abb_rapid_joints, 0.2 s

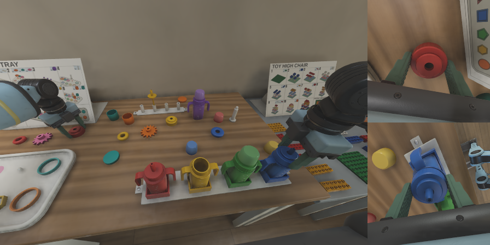R joints 144 76 -101 133 103 -96 160, 360 -333 984, 1 -1 -100, -97 24 -1, 57. L joints 120 40 -100 48 97 -84 -112, 650 436 879, 0 0 -100, 87 -49 1, 57. Torso joints 383. Base. Head -7 43. Camera 205 -10 1291, 73 -9 -68, -12 -99 0
T_ROB_R: MoveAbsJ [144.0,76.5,-101.2,133.1,102.6,-96.2,160.3], vmax, fine, tool0;
T_ROB_R: g_MoveTo 56.9;
T_ROB_L: MoveAbsJ [119.9,40.2,-99.6,47.7,96.8,-83.8,-112.4], vmax, fine, tool0;
T_ROB_L: g_MoveTo 57.1;
Set_torso [383.2];
Set_base [0.0,0.0,0.0];
Set_head [-7.0,43.1];

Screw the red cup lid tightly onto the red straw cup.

T_ROB_R: g_MoveTo 67.9;
T_ROB_L: g_MoveTo 54.1;
Set_base [0.0,-0.2,0.0];
Set_head [-7.0,43.2];
